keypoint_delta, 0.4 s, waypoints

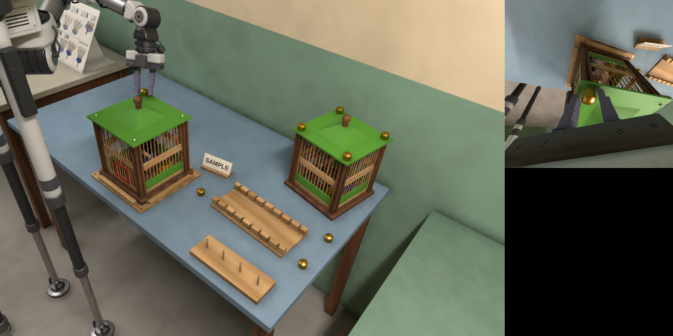R -309 635 1162, -6 93 -35, 99 0 -16, 33. Base. Camera 889, 4 63 78, 100 -7 0

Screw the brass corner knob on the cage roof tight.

R498499492497506517511506515 B500500500
